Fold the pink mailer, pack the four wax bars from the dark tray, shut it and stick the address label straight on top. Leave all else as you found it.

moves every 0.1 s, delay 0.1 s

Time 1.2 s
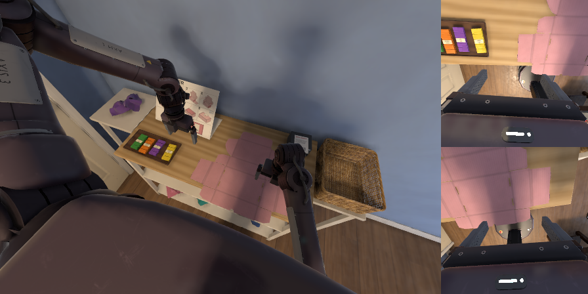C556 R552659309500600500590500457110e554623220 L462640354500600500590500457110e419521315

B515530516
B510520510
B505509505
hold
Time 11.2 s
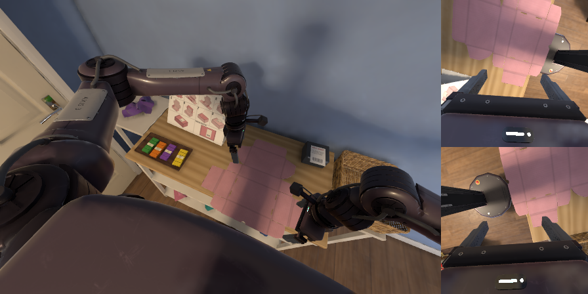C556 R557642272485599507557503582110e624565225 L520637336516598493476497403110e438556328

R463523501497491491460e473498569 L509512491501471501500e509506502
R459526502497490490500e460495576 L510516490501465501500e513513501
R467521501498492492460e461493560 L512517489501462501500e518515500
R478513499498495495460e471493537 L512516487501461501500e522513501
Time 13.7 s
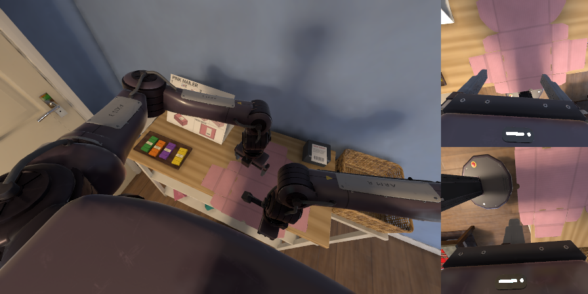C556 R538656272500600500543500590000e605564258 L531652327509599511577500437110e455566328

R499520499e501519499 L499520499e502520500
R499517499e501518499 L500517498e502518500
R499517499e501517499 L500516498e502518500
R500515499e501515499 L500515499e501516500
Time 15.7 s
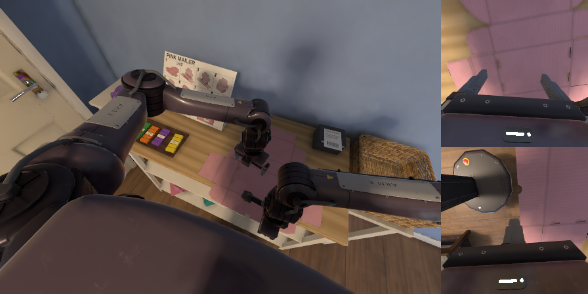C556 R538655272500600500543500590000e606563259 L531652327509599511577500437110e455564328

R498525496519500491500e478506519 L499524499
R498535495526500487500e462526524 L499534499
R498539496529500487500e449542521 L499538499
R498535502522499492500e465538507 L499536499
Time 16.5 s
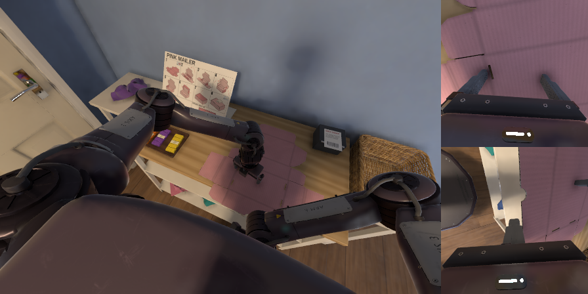C556 R539679274520588543538453580000e587578268 L532674327509599511577500437109e458574326

hold
L499509499
hold
R501499500 L499510499
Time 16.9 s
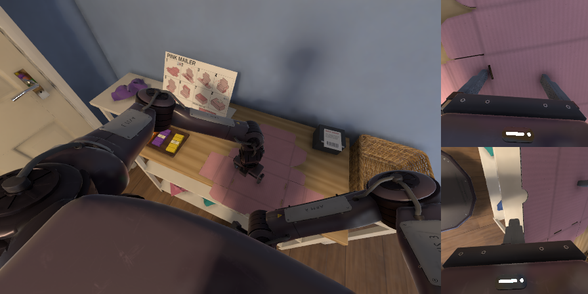C556 R539680275520588543538453580000e587578268 L532674328509599511577500437109e459574326

R502498503 L500512499
R503496506e509498496 L500514499
R503491505e514502491
R502486503e512501493
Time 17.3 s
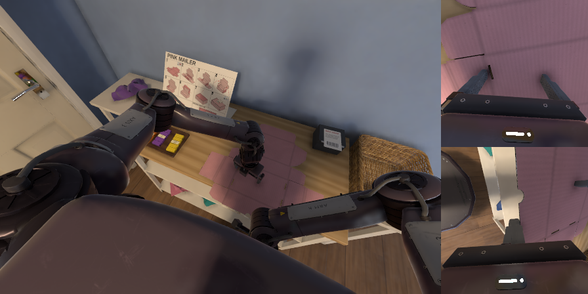C556 R540678277520588543538453580000e591578267 L532674328509599511577500437109e459574327

R503483504498500501500
R503481506496500502500
R504481508493500503500
R505482510490500505500
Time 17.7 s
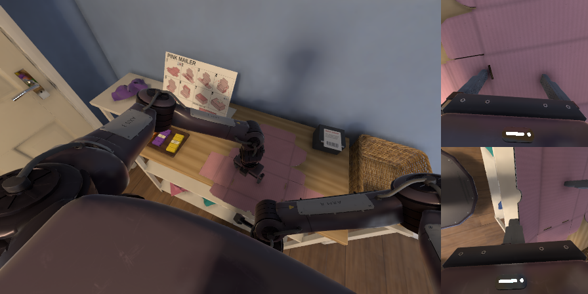C556 R541670278517592536539460583000e596573266 L532674329509599511577500437109e459574327

R506483511488500508500
R506485512486500511500
R506487514486499513500 L499515498
R507490516488499513500
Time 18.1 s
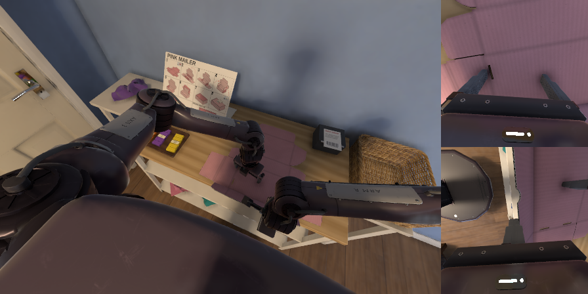C556 R543664282502599516542485589000e608563259 L532674329509599511578500437109e459575327

R508495518491499512500
R509499520494500511500
R511501522499500509500
R511501521503500507500e510497487
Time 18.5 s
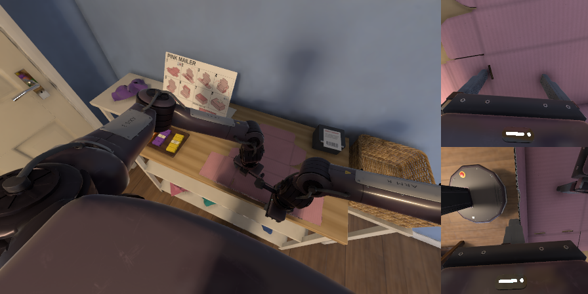C556 R546661289485599507542500591000e614561251 L532674329509599511578500437109e459575327

R510502518502501505500e506496493
R509503516e500499500
R509505516
R508507515
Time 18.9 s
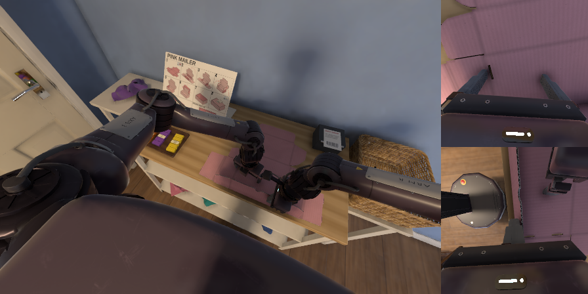C556 R549662296480598509542501591000e615560250 L532674329509599511578500437109e459575327

R508508514
R507508512
R505505508501500499500
hold
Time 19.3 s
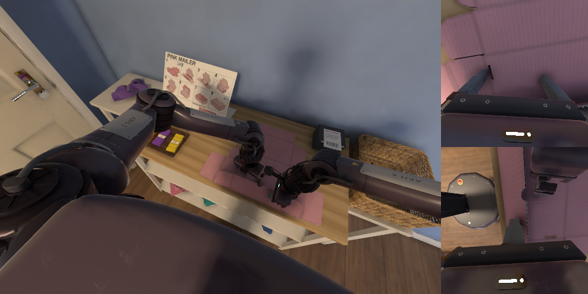C556 R551665300480598508542501591000e614561251 L532674328509599511578500437109e459575326

hold
R499495486
R497491469
R501496455
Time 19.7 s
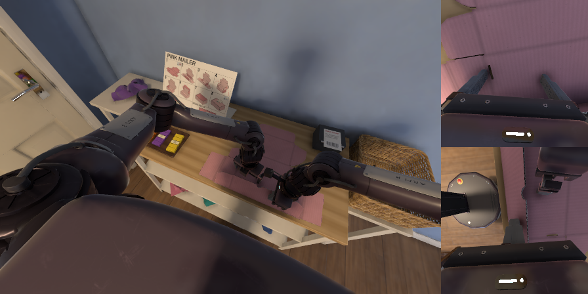C556 R550663293481598509542500591000e617560248 L532674328509599511578500437109e459574326

R510502450e520496467
R525506457500500502500
R538508469501500503500
R539509478501500503500
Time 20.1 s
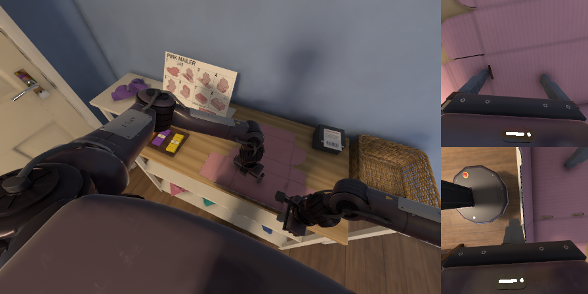C556 R560664275479597510543500590000e625559228 L532674329509599511578500437109e459574327

R533507488501500503500
R526502509
R520497529e499494511
R511495536e496494524
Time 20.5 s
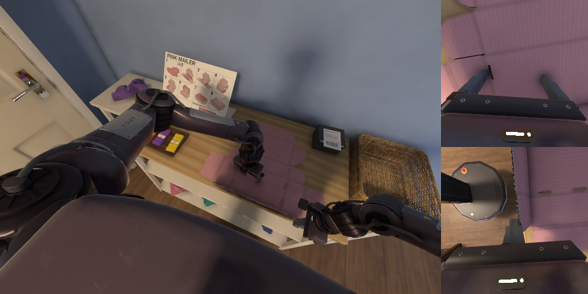C556 R572665278476596512542500591000e627557222 L532674329509599511578500437109e459574327

R503495535
R492497533
R484499530
R479502525
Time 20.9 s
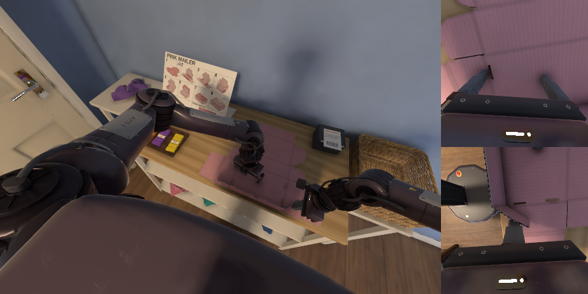C556 R569664292476596511542500591000e624557234 L532674329509599511578500437109e459574327

R477504520
R475505513
R475507507
R477509501e491508514
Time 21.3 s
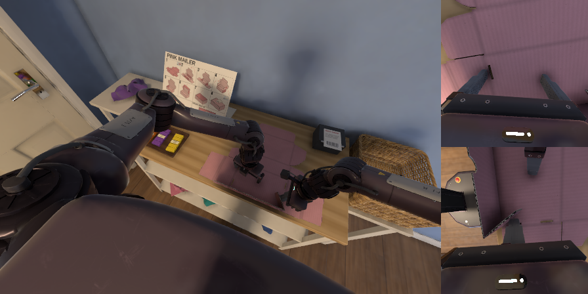C556 R559666298476597511542500591000e619561243 L532674328509599511578500437109e459574326

R479510497e492506512
R482509493
R488506494
R502495506
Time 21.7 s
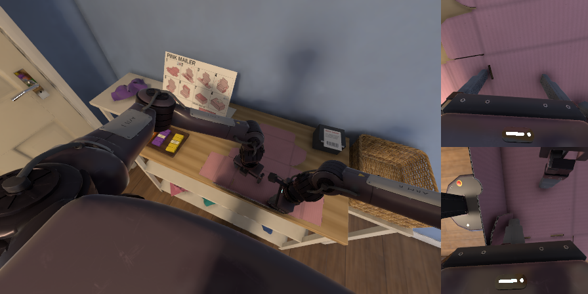C556 R552669296477597511543500590000e616563247 L532674328509599511578500437109e459574326

R517484520499503500500
R527482528496513499500
R532487529493523499500
R534493527492531498500e496496507
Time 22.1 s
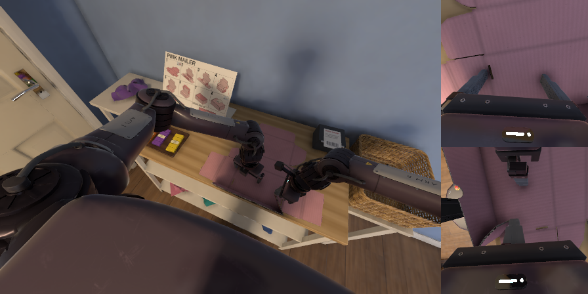C556 R562663306479597510559504581000e616560248 L532674328509599511578500437109e459574326

R534496524492535497500e494497510
R533498517493536497500
R531501510494536497500
R532503506494536496500
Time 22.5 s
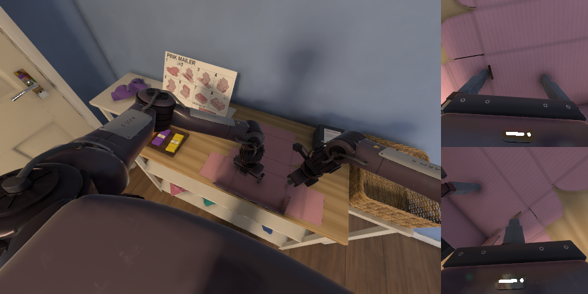C556 R576662313488599508592508538000e615560249 L532673328509599511578500437109e459574326

R531502506494536496500
R531502506495536496500
R531503506495536496500e495502506
R529507505495533496500
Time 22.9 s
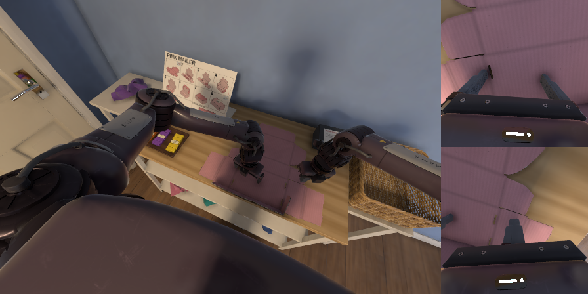C556 R590663316497600503598503483000e614562251 L532673328509599511578500437109e459574326

R527512505496527496500
R519516505498515498500
R511516504499505499500
R505510501
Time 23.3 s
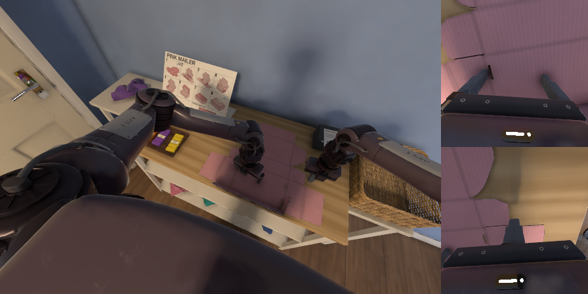C556 R599669317501600499591499458000e610566254 L532673328509599511578500437109e459574326

R502503501501500500500
hold
hold
hold
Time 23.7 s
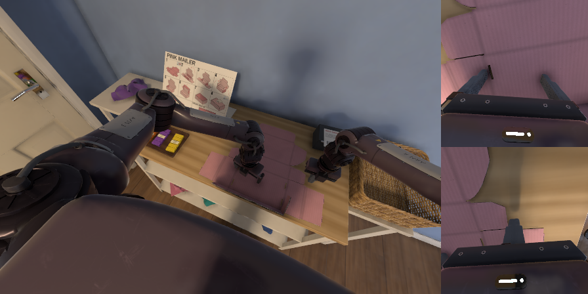C556 R599670318501600500590499457000e610566254 L532673328509599511578500437109e459574326

R500501500
R499501501
R499502501
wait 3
R501508502
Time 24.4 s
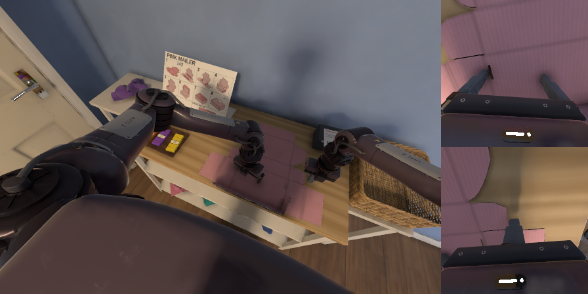C556 R599670318501600500591499458000e610567254 L532673328509599511578500437109e459574326

R502515504500499500500
R501514502
R500509501
hold
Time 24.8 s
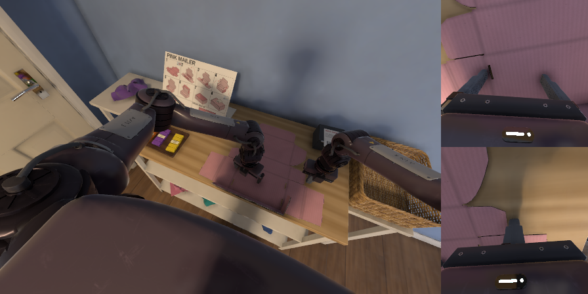C556 R599674319501600500591499458000e608569256 L532674328509599511578500437109e459574326

hold
R495505503
R490504505
R489498505
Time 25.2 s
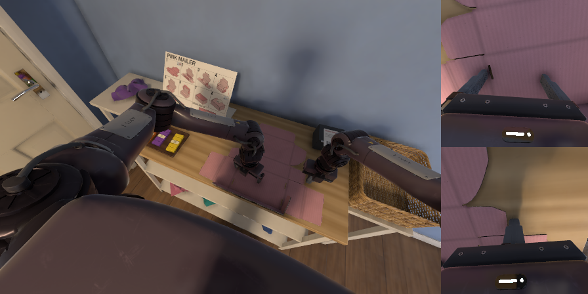C556 R599675319502600499591498458000e607570257 L532674329509599511578500437109e459574327

R490492505
R492484504501500502500
R490480505501500504500
R487480506503500506500
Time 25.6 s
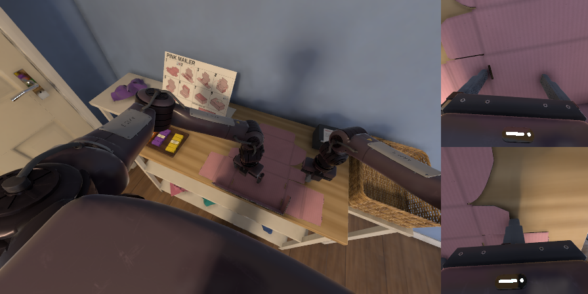C556 R597670320502600500591498458000e608567256 L531673328509599511578500437109e458574327

R485483507504499509500
R482488509505499511500e507494493
R478492510505500511500e504499496
R473498513505500511500e501504496
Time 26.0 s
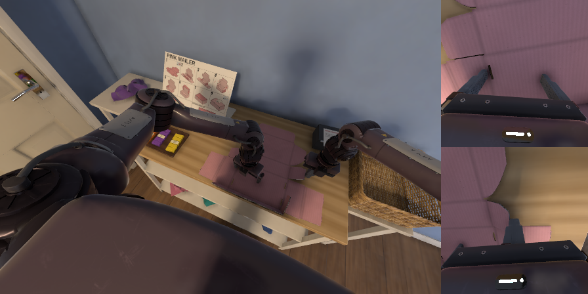C556 R593663322490599505590511458000e612565253 L531674329509599511578500437109e458574327

R472503513504499510500e497509501
R476501512503500508500e496507502
R476500511503500505500
R476503510502500503500
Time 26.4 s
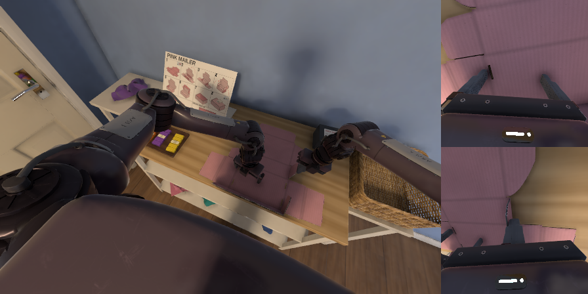C556 R582663327478597510588525459000e610568253 L532674328509599511578500437109e459574326

R476507510501500503500
R479512510500500501500
R483516508499500499500
R489516506499500498500
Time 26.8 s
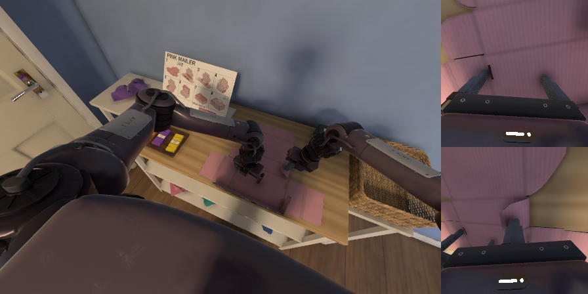C556 R572667331476596511588527460000e604571258 L532674328509599511578500437109e459574326

R494515503500500498500
R497510501500500499500
R499502500
R501487500
